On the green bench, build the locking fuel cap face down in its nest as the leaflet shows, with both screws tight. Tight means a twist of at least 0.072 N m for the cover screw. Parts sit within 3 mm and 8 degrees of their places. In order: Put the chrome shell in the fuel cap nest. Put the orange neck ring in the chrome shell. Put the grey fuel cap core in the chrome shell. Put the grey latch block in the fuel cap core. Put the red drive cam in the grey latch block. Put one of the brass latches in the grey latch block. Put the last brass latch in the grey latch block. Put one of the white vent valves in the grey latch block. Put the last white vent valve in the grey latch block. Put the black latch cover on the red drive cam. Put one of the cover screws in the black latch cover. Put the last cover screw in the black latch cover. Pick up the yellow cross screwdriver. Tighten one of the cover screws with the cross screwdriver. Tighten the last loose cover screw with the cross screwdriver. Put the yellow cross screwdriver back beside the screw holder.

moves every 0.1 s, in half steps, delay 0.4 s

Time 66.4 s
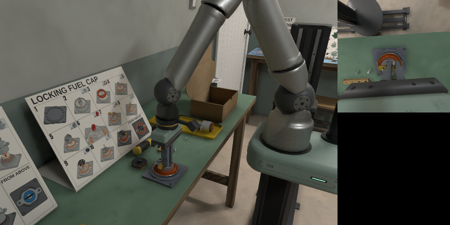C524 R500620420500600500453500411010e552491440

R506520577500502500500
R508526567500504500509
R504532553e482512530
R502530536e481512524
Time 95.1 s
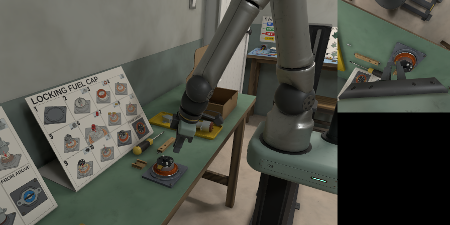C524 R507616434478596519499519402013e568484432

R518514567522462454500
R516512566524462455500
R516510566524462453500
R514510566524462455500
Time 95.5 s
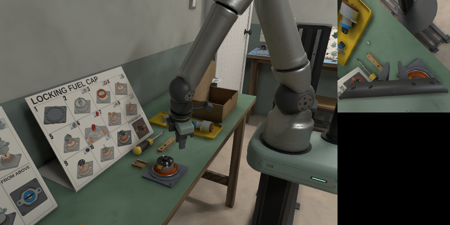C524 R511620448505595532535528411022e557488436

R514508568522464454500e448540500
R512508562521466458500
R509508554519470464500
R507504539514476471500
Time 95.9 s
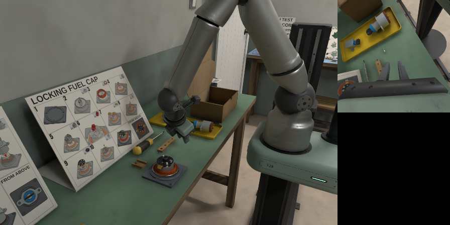C524 R515622463525582552568523430022e545496436

R503502527510484481500
R502502514505492491500
R501502506502496496500
hold
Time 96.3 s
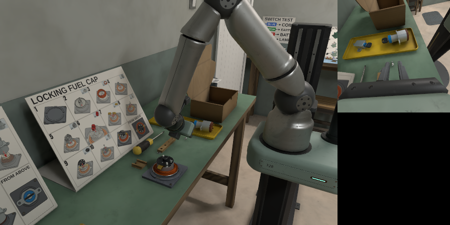C524 R518624477533563570588507453022e534504435

hold
hold
hold
hold
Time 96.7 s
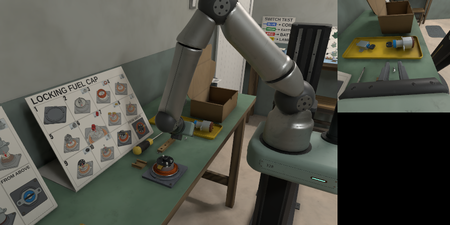C524 R518625481533557576592500460022e531507434

hold
R498508498500496500497
R498516498500492500496
R498524498500494500500
R498528500500496500500
R498522500
R500514500
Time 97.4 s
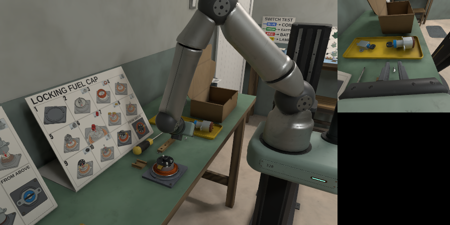C524 R518625481531556576592500462019e531508433

hold
hold
R500502500500500500497
hold
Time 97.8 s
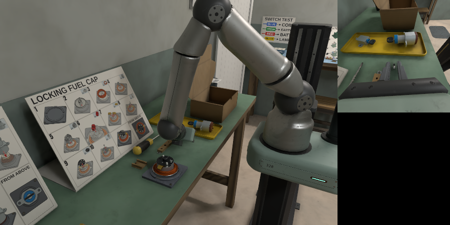C524 R518631480529556578594500465018e528511432

R500502500498500500497
hold
R502502500500500500497
hold
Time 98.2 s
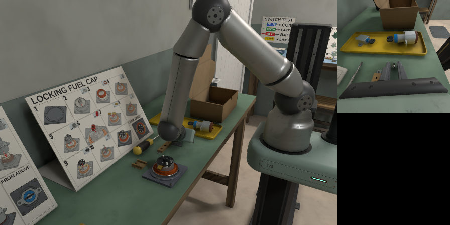C524 R518631480529556578594500465016e527512432

R502502500500500500497
hold
hold
hold
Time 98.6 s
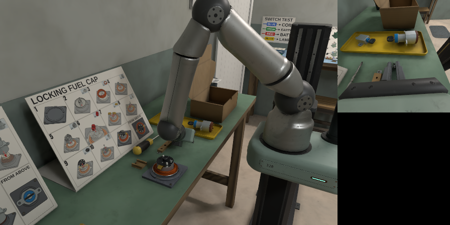C524 R518631481529556578594500465011e527512432

R500486500
R498470498496498500500
R495460489490492497500
R487462478483482494500
R476472463471470488500
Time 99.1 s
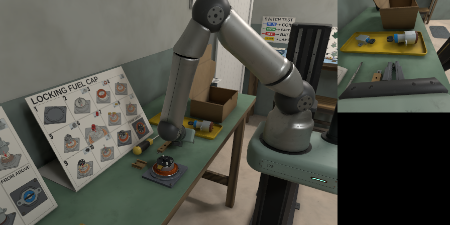C524 R518631480529556578594500465008e527512431

R470486450462460483500
R467492441456454482500
R465492439454454482500
R467490439454454482500
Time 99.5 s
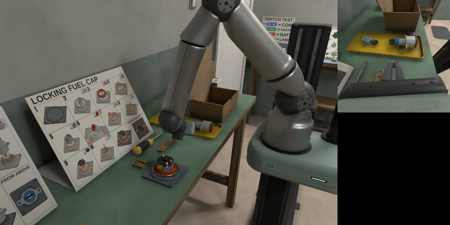C524 R517625479526559576595497470008e535504434

R467490439454454482500e533478544
R469490440456454482500e524486547
R469490440454454482500
R470488436454454482500
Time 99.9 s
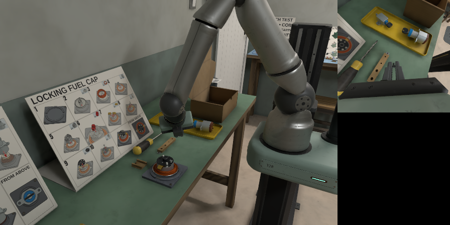C524 R510621467513578561598481504008e546495439

R474488436454454482500
R474488436454454482500
R473486438454454482500
R477488441456454478500
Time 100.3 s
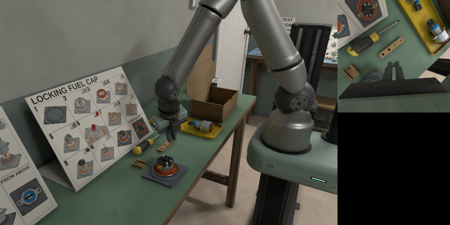C524 R503619452507595532584477549008e551491449

R481490443463456475500
R484498454473462474500
R490508469485472478500
R494514483494484487500
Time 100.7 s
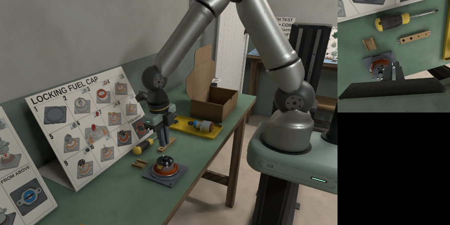C524 R497615438514599502558490581008e549494460

R499516494499494494500
R500510498
R500504500500500500500
R500500500
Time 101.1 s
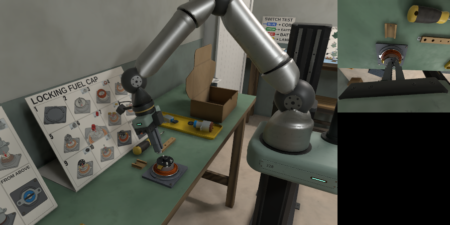C524 R493615429533594489532500595008e538504467

hold
hold
hold
hold
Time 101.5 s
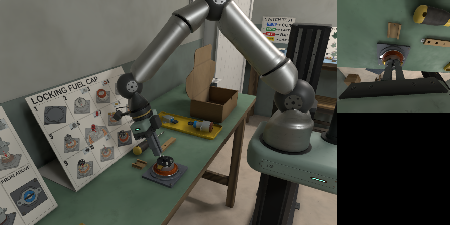C524 R493617428536593490529500596008e535507467

R500504500
R500508500
R500508500
R500508500
R500506500
R502504500
R502502502
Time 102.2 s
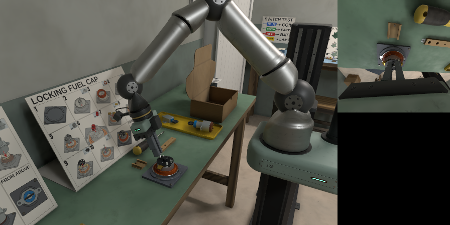C524 R493618428536593489529500596008e535507467

hold
R498504504
R496504501
hold
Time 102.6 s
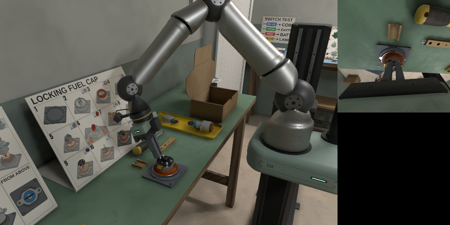C524 R493619428536593489529500596008e534508467

R498504498
R500504496
hold
R504502497
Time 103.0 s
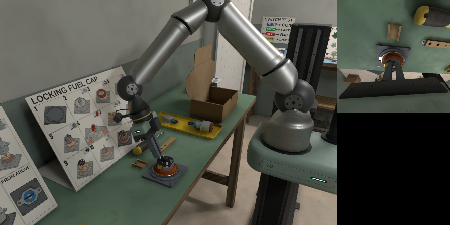C524 R492619428536593489529500596009e534508467

hold
R502504500
hold
R500506502
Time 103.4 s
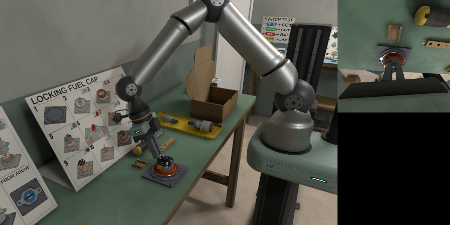C524 R492619428536593490529500596009e534508467

hold
hold
hold
R502500500
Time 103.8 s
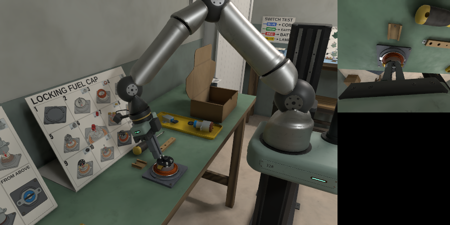C524 R493619427536593490529500596008e534508467

hold
hold
R500500498
hold
R502502500
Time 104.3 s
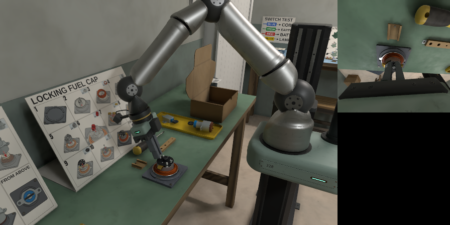C524 R493619428536593489529500596008e534508467

R502502502
R500502504
R498502504
R496502501
R496502500
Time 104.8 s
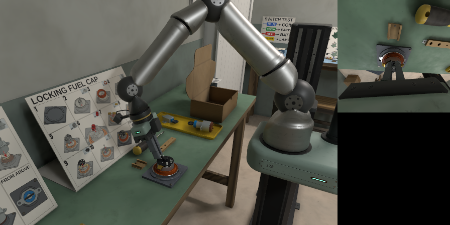C524 R493619427536593489529500596008e534508467

R496502498
R500500496
R502500496
R502500496
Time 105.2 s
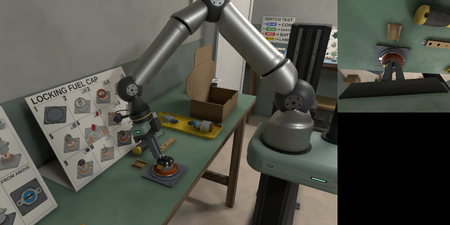C524 R493620428536593489529500596008e534508467

R504500499
R506500501
R504500502
R501502504
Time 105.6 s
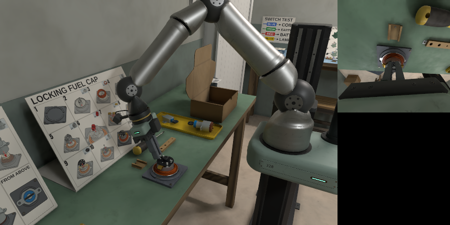C524 R492620427536593490529500596008e534508467

R497502506
R495500505
R494500501
R496500498
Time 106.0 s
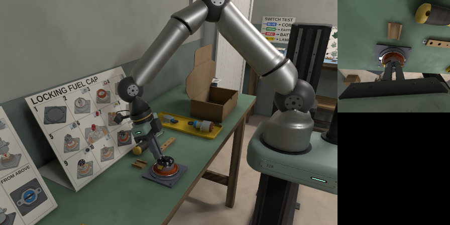C524 R493620427536593490529500596008e534508467

R497500496
R499500496
R500500496
R504500497
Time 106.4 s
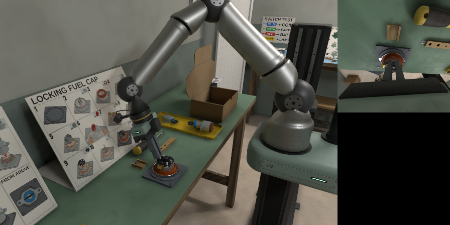C524 R493620428536593489529500596008e534508467

R504500500
hold
R500500502
hold
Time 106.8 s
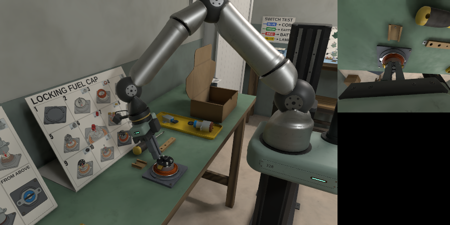C524 R492620427536593490529500596008e533509467

hold
R498502500
R498504500
R500504498
R502502498
hold
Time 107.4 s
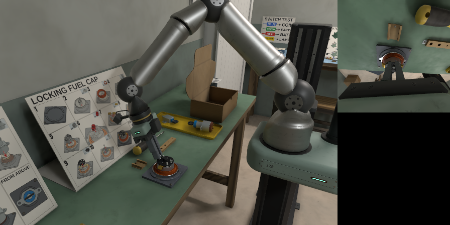C524 R493620427536593490529500596008e534508467

R502500502
R501500504
R500502504
R496502501
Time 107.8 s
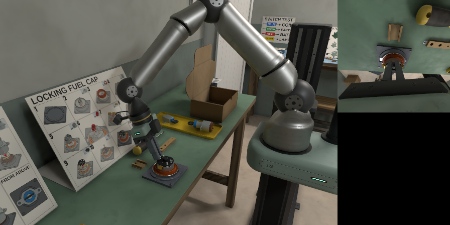C524 R493620427536593490529500596008e533509467

hold
R498500500
R498500498
hold
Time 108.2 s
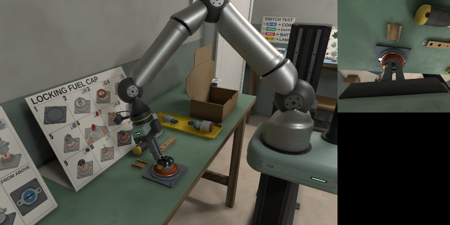C524 R493621428536593490529500596008e534509467

R500502498
hold
R502502500
hold
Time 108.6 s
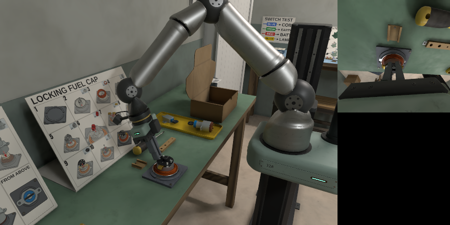C524 R492621428536593489529500596008e533509467

hold
R502502500500500500505
hold
hold
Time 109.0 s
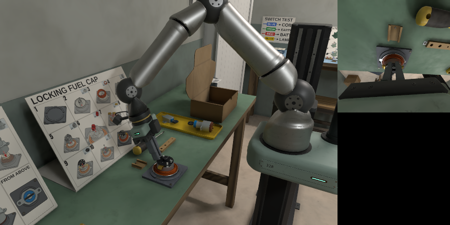C524 R492621428536593490529500596008e533509467

R500500500
R500498500
R500484500
R498470502500502500500
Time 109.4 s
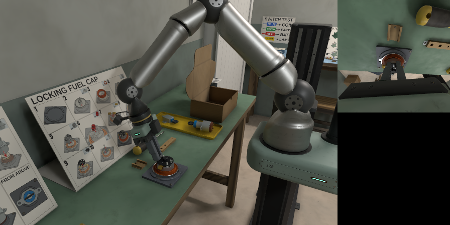C524 R493621428536593489529500596013e533509467

R495466507502514502500
R490472513503528504500
R483486520507544507500
R478500528509556509500
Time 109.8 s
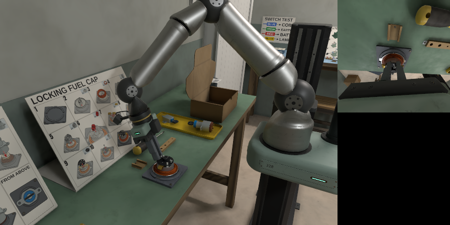C524 R492620428536593489529500596013e534508467

R476506531509562509500
R476506533509566511529e522484505
R474506533511566509500
R475504535511564507500
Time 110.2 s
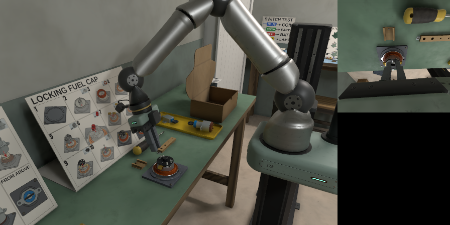C524 R490614430530594486548498588013e539504467

R476506533511562507500
R477506537513562506500
R477506535514564502500
R477504535514564500500
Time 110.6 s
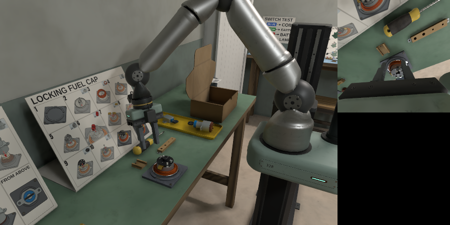C524 R485615438515597482584498555042e543500467

R479504538514564500500
R481506536514562500500
R484504530512552499500
R487504525510542499500
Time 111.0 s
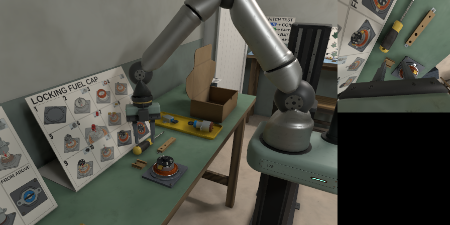C524 R480617445503599487600498509042e545498462

R490502519508530499500
R495502511504518499500
hold
R500500502502502500500
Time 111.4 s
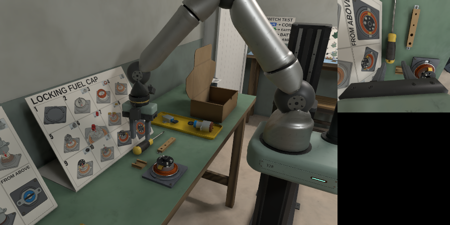C524 R476617453500600496593499464042e543498457

hold
hold
hold
hold
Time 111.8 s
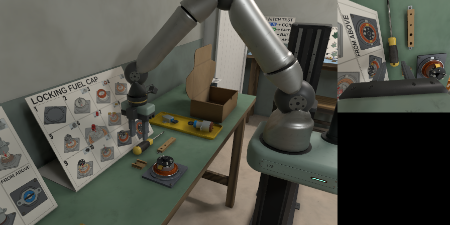C524 R474618456500600499586500450042e541499455

hold
R500512500
R502526500
R502538500
R500542498
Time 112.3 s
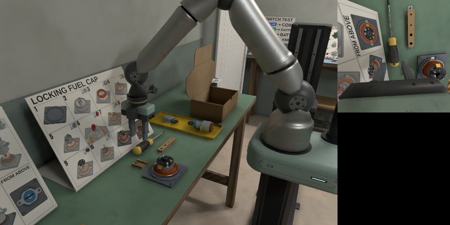C524 R474618456500600500586500449042e541499454

R500544498
R500542500
R500532500
R500520500
